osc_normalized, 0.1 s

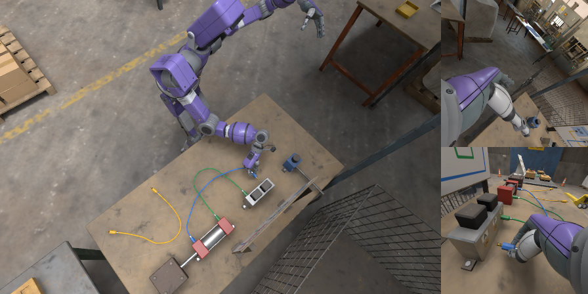R 590 -246 51, 43 -15 -89, -34 -94 0, 3, tips 17 35 124, 17 59 125, 7 45 62, -10 43 55. L 466 351 514, 43 -78 -45, -73 -60 33, 96, tips 15 12 123, 21 -106 124, 4 -106 125, -13 -107 122. Base. Camera 613 -757 1404, -17 36 -92, 83 56 6

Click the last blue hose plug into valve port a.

[0.000, 0.000, 0.000, 0.000, 0.000, 0.000, 1.00, 0.000, 0.000, 0.000, 0.000, 0.000, 0.000, 0.000, 0.000, 0.000, 0.000, 0.000, 0.000, 0.000, 0.000, 0.000, 0.000, 0.000, 0.000, -1.00, 0.000, 0.000, 0.000, 0.000, 0.000, 0.000, 0.000, 0.000, 0.000, 0.000, 0.000, 0.000, 0.000, 0.000, 0.000]
